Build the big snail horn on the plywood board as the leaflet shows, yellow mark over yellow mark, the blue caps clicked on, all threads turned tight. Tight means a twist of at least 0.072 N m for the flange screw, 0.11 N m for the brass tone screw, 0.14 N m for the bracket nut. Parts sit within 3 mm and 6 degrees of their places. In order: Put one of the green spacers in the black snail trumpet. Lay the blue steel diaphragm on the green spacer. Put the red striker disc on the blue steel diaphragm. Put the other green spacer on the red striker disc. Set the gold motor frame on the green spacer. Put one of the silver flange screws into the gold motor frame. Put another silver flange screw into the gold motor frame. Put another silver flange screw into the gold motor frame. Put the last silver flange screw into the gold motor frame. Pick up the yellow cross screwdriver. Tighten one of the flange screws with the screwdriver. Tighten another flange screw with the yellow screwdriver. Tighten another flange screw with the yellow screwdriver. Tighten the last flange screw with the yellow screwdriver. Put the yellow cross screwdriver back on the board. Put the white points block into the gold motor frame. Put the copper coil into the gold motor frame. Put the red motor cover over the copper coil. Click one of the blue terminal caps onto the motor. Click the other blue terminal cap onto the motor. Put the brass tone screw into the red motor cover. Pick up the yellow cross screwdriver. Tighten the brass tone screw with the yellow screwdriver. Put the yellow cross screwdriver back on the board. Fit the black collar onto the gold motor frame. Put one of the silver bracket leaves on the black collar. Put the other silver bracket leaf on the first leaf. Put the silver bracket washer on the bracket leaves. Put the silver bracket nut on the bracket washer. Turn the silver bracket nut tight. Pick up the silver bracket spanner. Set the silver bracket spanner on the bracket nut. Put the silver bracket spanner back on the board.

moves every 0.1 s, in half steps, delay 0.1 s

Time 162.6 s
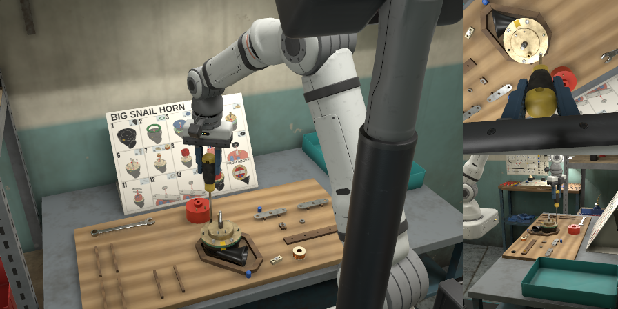C530 R488655501499600500404499529032e535554433

R500502500497626501500
R501502498499626502500
R501502498499628502500
R496502499498626499500
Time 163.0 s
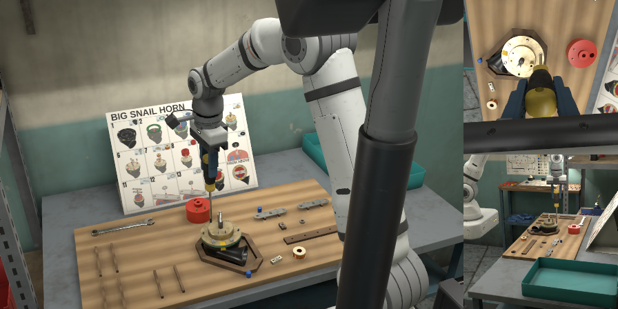C530 R489655501498600500462499592032e536554433

R496502499498626499500
R500502500499626502500
R501500498501618503500
R501492498501578503500
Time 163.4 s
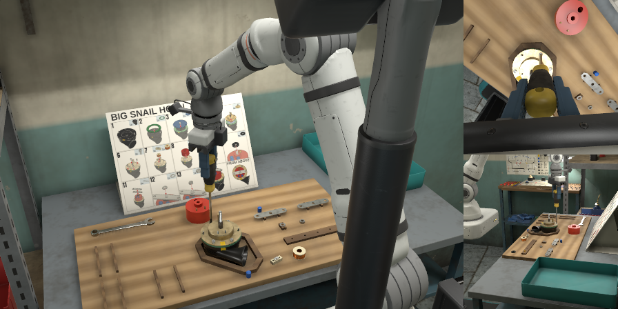C530 R488656501499600501547500588032e536554433

R498484499500526500500
R498484499500460500500
R498492499500412500500
R501498503499388502500
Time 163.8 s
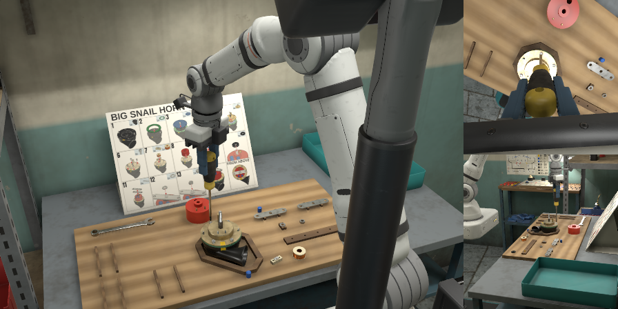C530 R488653501499600501550499587032e536553431

R501500503499384502500
R500498500500382500500
R498498499500382500500
R498498499500382500500
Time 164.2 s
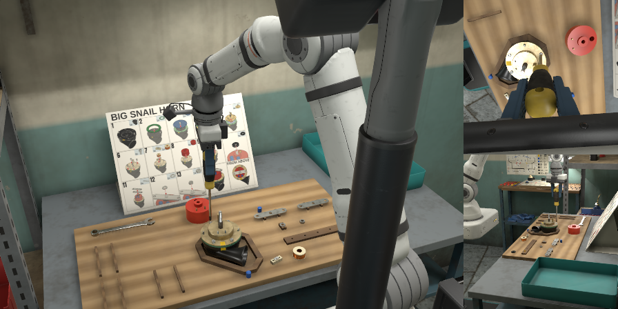C530 R488653501498600500472500596032e536554432

R503500502499382502500
R501500498500382500500
R499500497500384500500
R498500499500384500500
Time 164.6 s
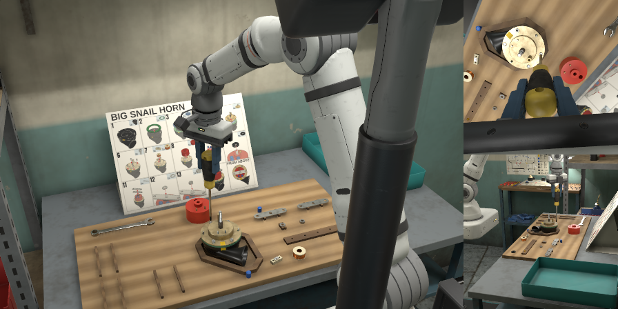C530 R488653501499600499410500545032e536554433

R503500502499382502500
R503498502499382502500
R500498500500382500500
R501498498502382501500
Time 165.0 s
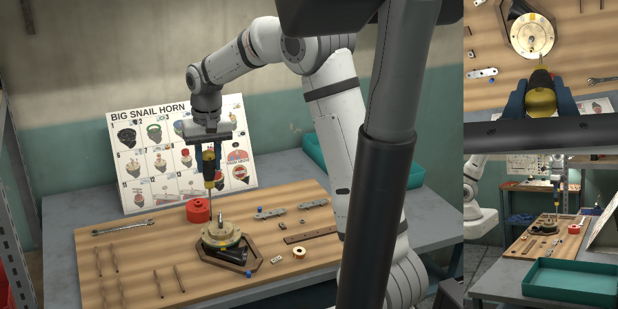C530 R488653501500600498406500465032e535554433

R498502499500390500500
R501508498500428500500
R498516499
R500514500
